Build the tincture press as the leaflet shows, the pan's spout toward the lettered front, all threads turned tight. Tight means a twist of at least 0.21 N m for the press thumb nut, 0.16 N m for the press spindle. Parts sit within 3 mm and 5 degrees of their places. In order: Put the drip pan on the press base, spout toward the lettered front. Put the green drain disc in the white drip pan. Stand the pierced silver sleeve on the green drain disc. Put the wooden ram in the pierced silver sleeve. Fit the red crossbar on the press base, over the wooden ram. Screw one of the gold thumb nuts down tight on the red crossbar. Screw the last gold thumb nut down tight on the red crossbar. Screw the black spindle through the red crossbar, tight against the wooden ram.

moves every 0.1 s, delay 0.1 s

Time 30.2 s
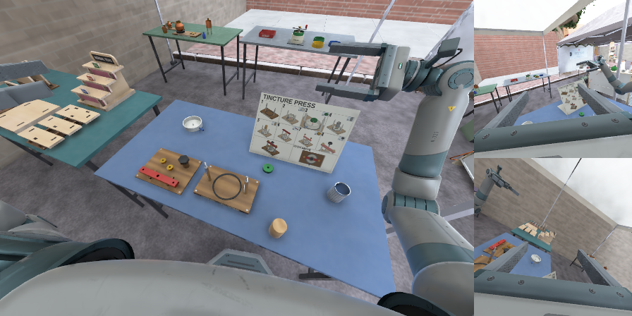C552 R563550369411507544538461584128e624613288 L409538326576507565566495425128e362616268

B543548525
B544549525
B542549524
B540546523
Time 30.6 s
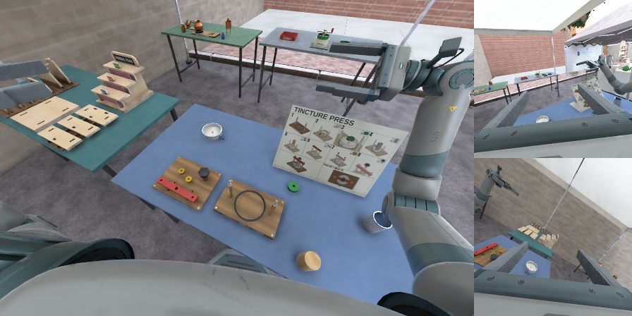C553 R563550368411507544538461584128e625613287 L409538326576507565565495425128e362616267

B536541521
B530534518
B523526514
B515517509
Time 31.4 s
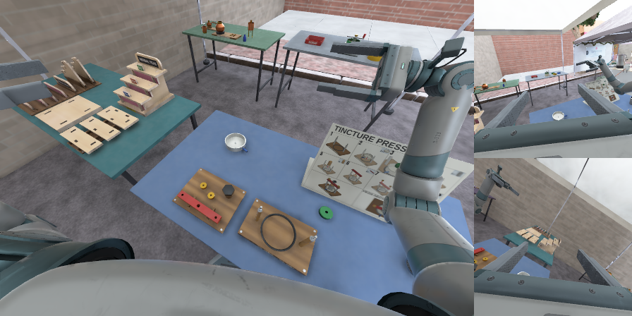C552 R563550367411507544538460584128e625613287 L409538325576507565565495424128e362616267

hold
hold
hold
hold
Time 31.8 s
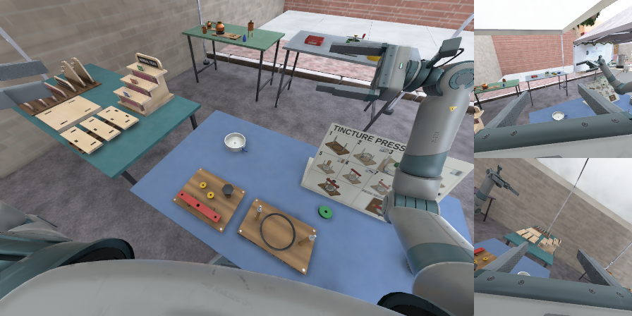C553 R563550368411507544538461584128e625613287 L409538326576507565565495425128e363616267

hold
hold
hold
hold
R496506501498501499500
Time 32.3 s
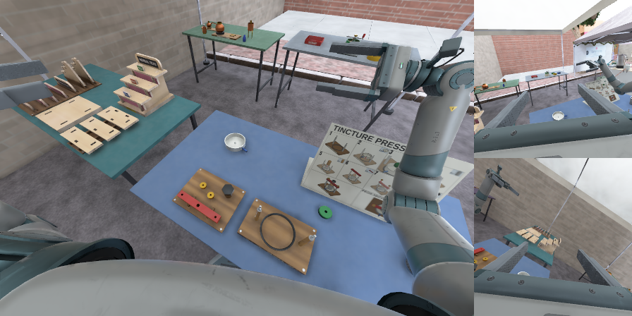C553 R563550368411507544538460584128e625613287 L409538326576507565565495425128e362616267

R490515503496503497500
R481530507491506495500
R473542510487508492500
R467551512485510491500e493507500
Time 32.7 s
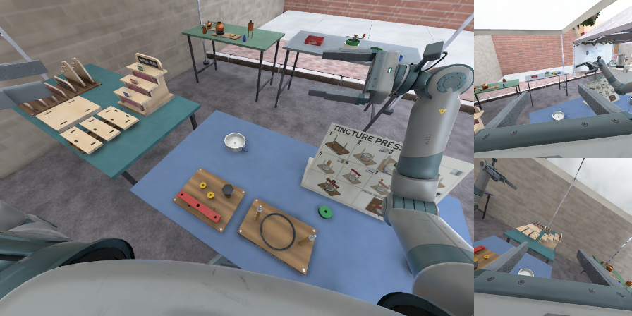C553 R557559371414516548541466585128e624614286 L409538326576507565565495425128e362616267

R465555513484510490500e489507504
R465556513484511490500e485507507
R465556513483511490500e482505511
R466556513483511489500e479504514
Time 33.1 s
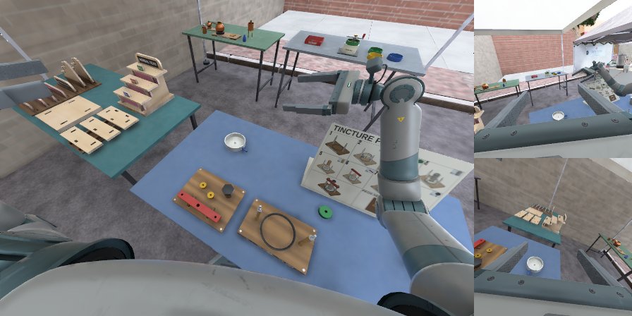C553 R545579376424536553548477585128e620617288 L409538326576507565565495425128e362616267

R466556512483511489500e475504517
R466556512483511489500
R465556511483511490500
R466555512484510490500
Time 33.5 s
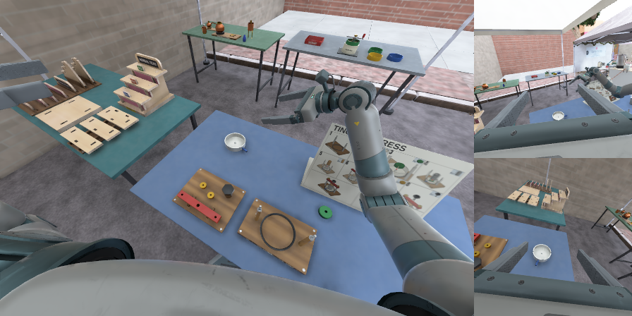C553 R532599380437557553557488581128e611618294 L409538326576507565565495425128e363616267

R467555512485510490500
R468555512486509491500
R468555513486509491500e458505516
R469555514487508492500
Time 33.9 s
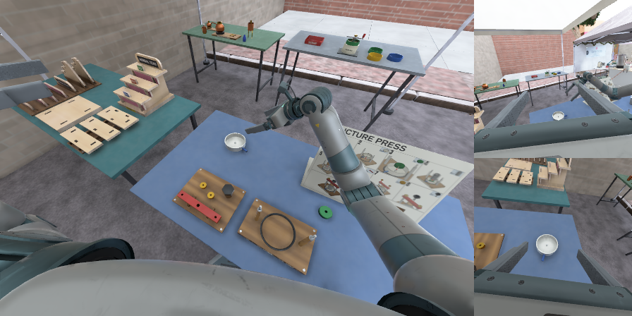C553 R520619385450572548565495576128e598620300 L409538326576507565565495425128e363616267

R469554515489507493500
R470555516491506494500
R472553517493505495500
R476548517495504496500
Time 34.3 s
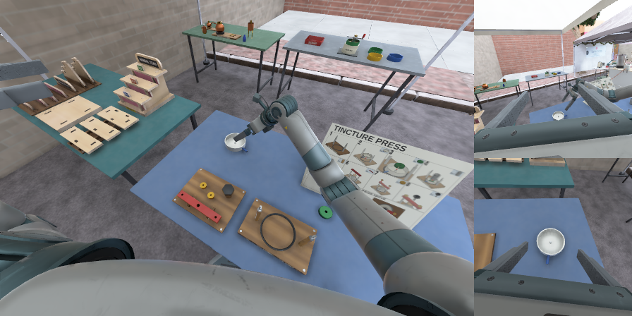C553 R509639391460582541571499571128e584621303 L409538326576507565565495425128e363616267

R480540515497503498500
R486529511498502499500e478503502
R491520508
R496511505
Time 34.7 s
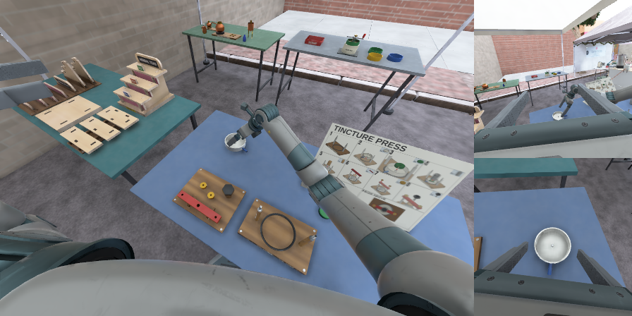C553 R503651396463584539573500569128e576622304 L409538326576507565565495425128e363616267

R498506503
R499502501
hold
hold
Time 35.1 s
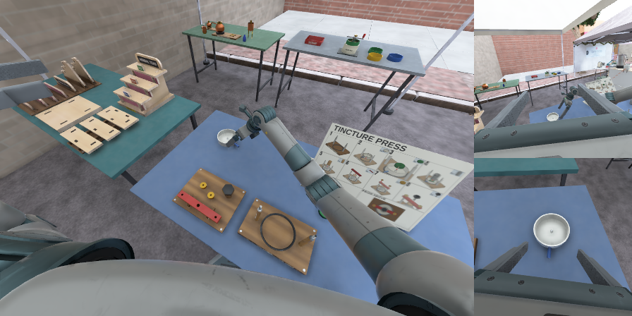C553 R502653397463584539573500569128e575622305 L409538326576507565565495425128e363616267

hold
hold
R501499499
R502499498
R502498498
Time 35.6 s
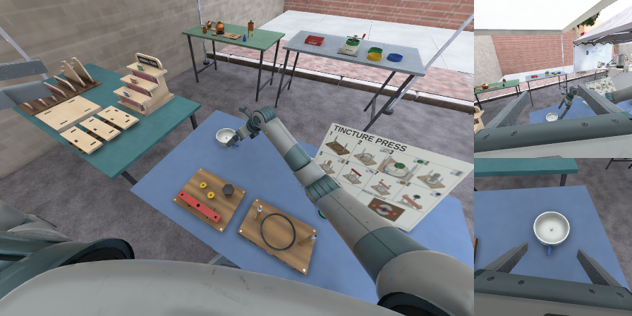C553 R502653397463584539573500569128e575622304 L409538326576507565565495425128e363616267

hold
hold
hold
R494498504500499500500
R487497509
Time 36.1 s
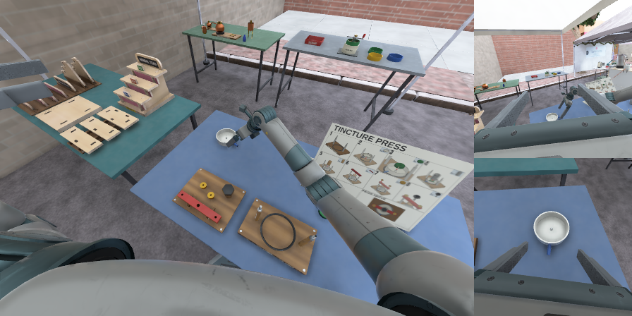C553 R503653397463584539573500569128e575622305 L409538326576507565565495425128e363616267

R477497516501497500500
R472497520501497500500
R474498518501497500500
R481498513500498500500
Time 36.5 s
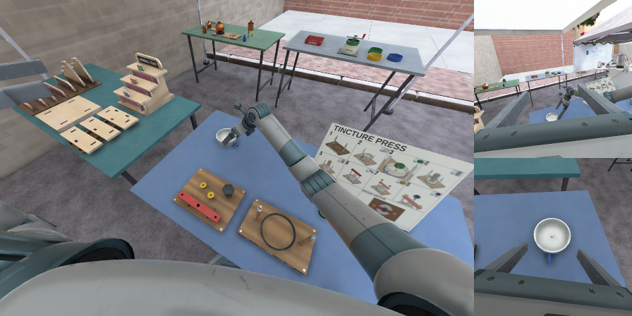C553 R495652403461584538570500571128e567616310 L409538326576507565565495425128e363616267

R489500508
R494500504
hold
hold
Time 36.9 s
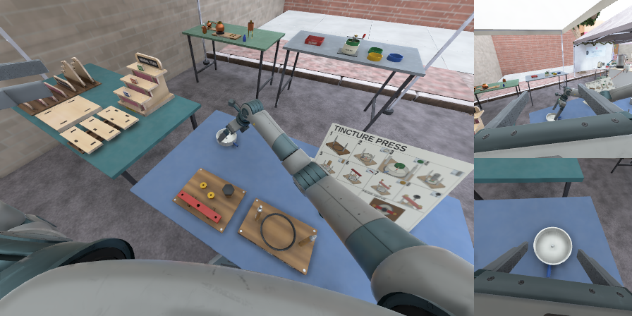C553 R490653406461584537569500572128e564614312 L409538325576507565565495425128e363616267

hold
R497504502501501500500
R494509506501503500500
R491516509500503500500
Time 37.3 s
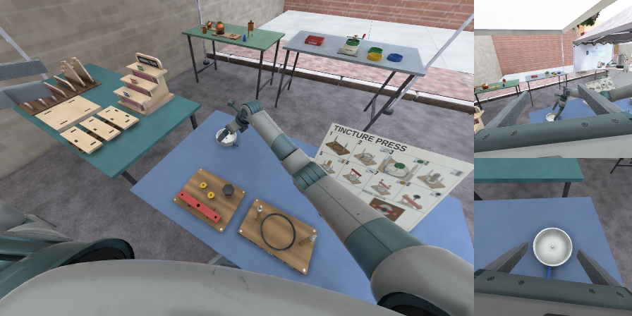C553 R489654407462584539570499571128e562614312 L409538325576507565565495425128e363616267

R490520510500503500500
R492518508
R493513506
R497508503e495494504
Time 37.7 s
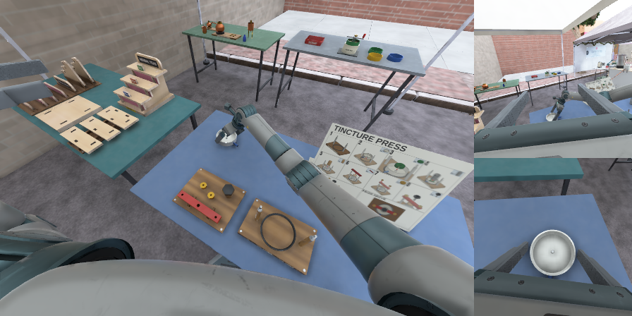C553 R486661410463584539572500569128e557613312 L409538325576507565565495425128e363616267

R498504502e499493504
R500502500e501495504
hold
hold
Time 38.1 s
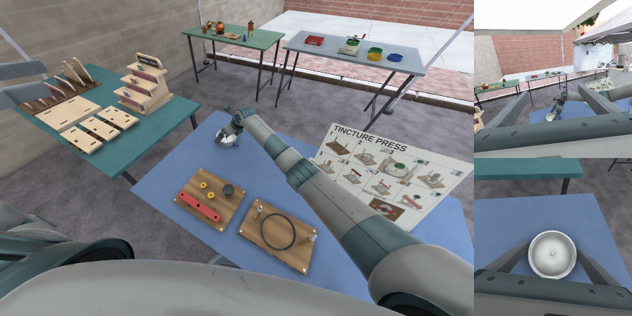C553 R485662411463584540572499569128e558611313 L410538325576507565565495425128e363616267

hold
R502498498
R503498497500500501482
hold
hold
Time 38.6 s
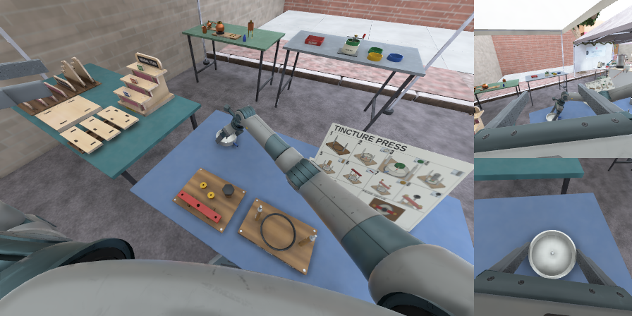C553 R485662410462584540572500569115e559612313 L409538325576507565565495425128e363616267

R501499498500500500500
R501498499500500500494
R501491499
R501482499
R501465499
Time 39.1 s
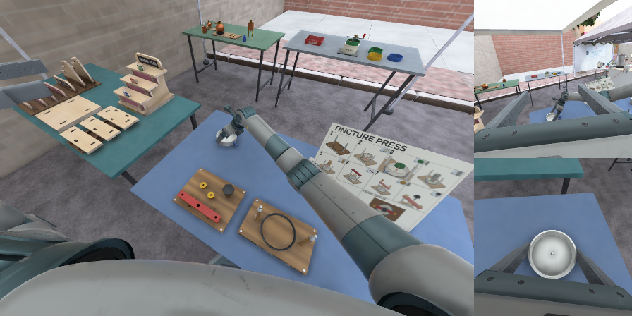C553 R486660410462584539572500569116e559611313 L409538325576507565565495425128e363616267

R501453498
R500449499
R500453498
R500455499
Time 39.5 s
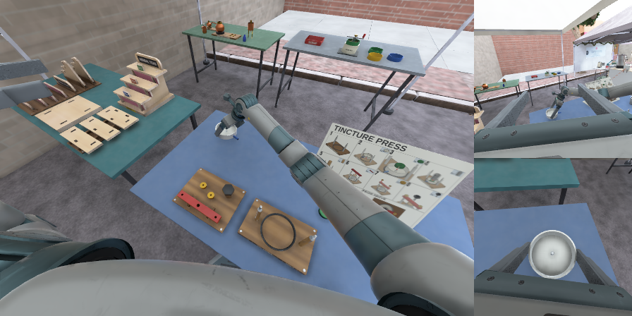C553 R486644410462584540572500569116e561606317 L409538325576507565565495425128e363616267

R501454499e498481510
R501460499
R500471498
R500484499
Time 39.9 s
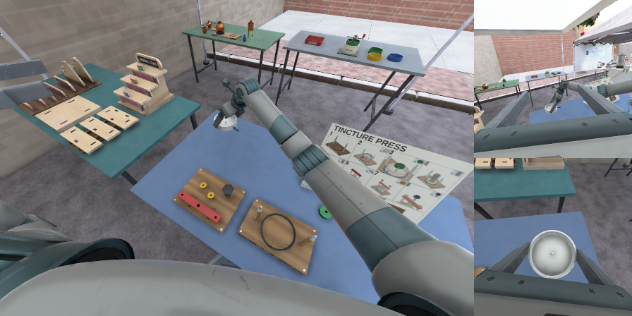C553 R486631410462584539572500569116e561601320 L409538325576507565565495425128e363616267

hold
hold
hold
hold
B496504494
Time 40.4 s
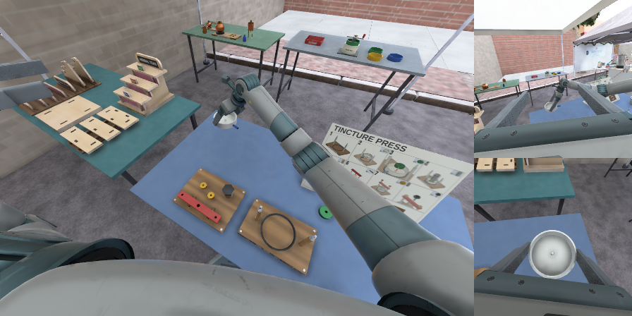C553 R485630410462584539572500569116e561600320 L409538325576507565565495425128e363616267

B490510484
B483518471
B477526460
B470533450
